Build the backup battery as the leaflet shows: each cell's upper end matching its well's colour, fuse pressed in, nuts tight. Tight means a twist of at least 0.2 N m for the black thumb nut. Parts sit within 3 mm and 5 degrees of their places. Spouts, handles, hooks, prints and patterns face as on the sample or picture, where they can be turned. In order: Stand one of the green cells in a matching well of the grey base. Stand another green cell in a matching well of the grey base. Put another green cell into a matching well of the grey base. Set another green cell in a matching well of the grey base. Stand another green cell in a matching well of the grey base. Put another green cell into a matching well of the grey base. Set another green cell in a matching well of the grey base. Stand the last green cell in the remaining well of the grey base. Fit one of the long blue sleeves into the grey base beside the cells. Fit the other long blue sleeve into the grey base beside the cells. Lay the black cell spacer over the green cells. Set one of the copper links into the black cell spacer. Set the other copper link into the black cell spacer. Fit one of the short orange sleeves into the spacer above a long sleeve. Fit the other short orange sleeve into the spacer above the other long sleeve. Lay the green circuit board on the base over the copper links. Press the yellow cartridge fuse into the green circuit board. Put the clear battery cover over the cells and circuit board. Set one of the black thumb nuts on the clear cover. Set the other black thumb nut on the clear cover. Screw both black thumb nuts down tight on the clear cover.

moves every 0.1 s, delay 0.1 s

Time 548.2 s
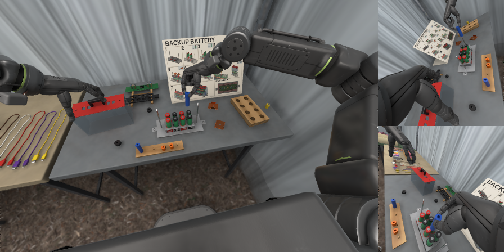C553 R503571341475593472425500566003t513528603i514551605m505538553r492535547l482535543e599537304 L427567317500600500445500417080t513510603i518411604m503410605r489410602l476412586e377528233

R520506514
hold
R504502502
hold
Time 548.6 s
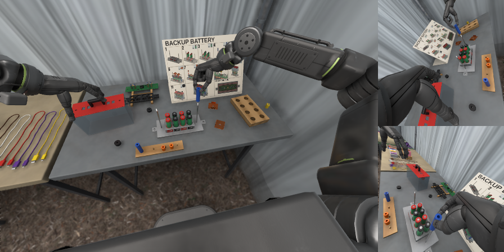C553 R512573348475593471425500566003t514528604i514551605m505538553r492535547l482535543e601539302 L427567317500600500445500417080t513510603i518411604m503410605r489410602l476412586e377528233

hold
hold
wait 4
R500500498502501501500
R500502497503501502500
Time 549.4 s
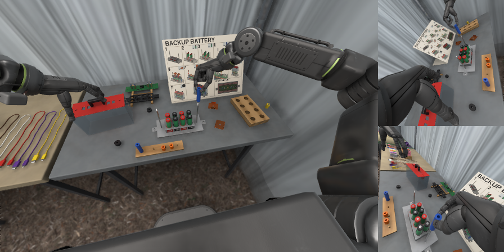C553 R512573348475593472425500566003t514528604i514551605m505538553r492535547l482535543e602539302 L427567317500600500445500417080t513510603i518411604m503410605r489410602l476412586e377528233

R500504497
R500506498
R501507499
R501509499
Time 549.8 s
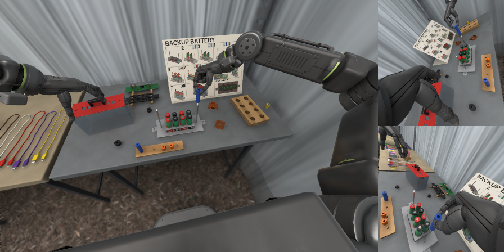C553 R512574348474593474425497567003t514528604i514551605m505538553r492535547l482535543e603540301 L427567317500600500445500417080t513510603i518411604m503410605r489410602l476412586e377528233

R501516499
R500523498
R500531498
R500535499
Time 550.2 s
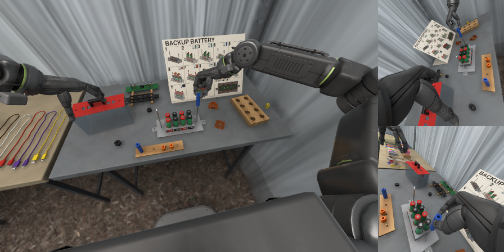C553 R512580348474593474425497567003t514528604i514551605m505538553r492535547l482535543e603542301 L427567317500600500445500417080t513510603i518411604m503410605r489410602l476412586e377528233

R501537499e498510502
R501537499e497511503
R501537499
R500537499
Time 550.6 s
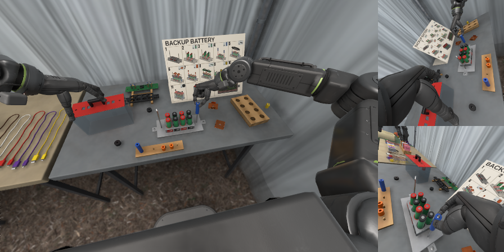C553 R512593348474593474425497566003t514528604i514551605m505538553r492535547l482535543e603546302 L427567317500600500445500417080t513510603i518411604m503410605r489410602l476412586e377528233

R500535499
R500532499
R501525499
R501517499
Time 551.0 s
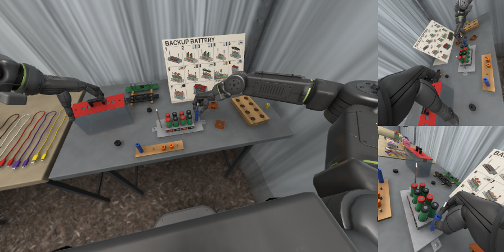C553 R512604348473593474425497566003t514528604i514551605m505538553r492535547l482535543e602551302 L427567317500600500445500417080t513510603i518411604m503410605r489410602l476412586e377528233

R501509499
R500504499
hold
hold
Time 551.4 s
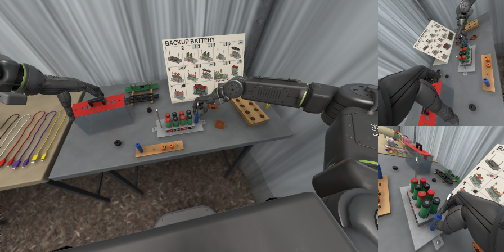C553 R512608348474593474425497567003t514528604i514551605m505538553r492535547l482535543e602553302 L427567317500600500445500417080t513510603i518411604m503410605r489410602l476412586e377528233

hold
Lm500501500
Li498500500m500513500r500507501l500501501
Li497500500m500540488r500532497l501517506
Li496500500m501546471r501553476l505544499
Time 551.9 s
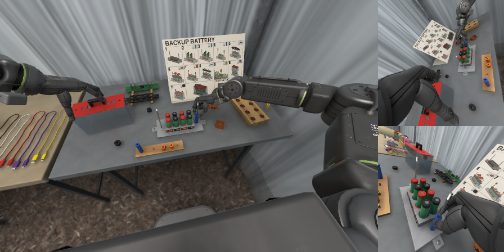C553 R512608348474593474425497567003t514528604i514551605m505538553r492535547l482535543e602553302 L427567317500600500445500417080t513510603i517411604m503419605r489415603l476413586e377528233

Li497500500m502535461r502546460l506552476
Lm502515470r501522459l504535460
Ll501511469
Lm500501495l500499486
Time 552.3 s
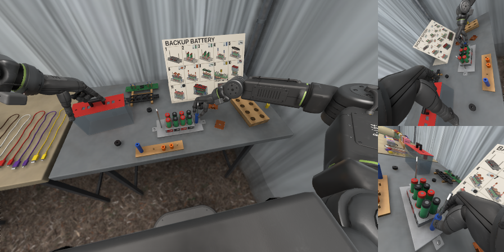C553 R512608348474593474425497567003t514528604i514551605m505538553r492535547l482535543e602553302 L427567317500600500445500417061t513510603i513411604m505463566r491467561l482468559e377528233

Lm500500498l500500496
Rt501506498i501494498 L503503498500500499500t500495501i500505501r500500499l501500497
Rt501500500i500499500 L507508497498500497500t500489501i500511501
Rt500499500i500501500 L512516495497500495500t500488501i500512501
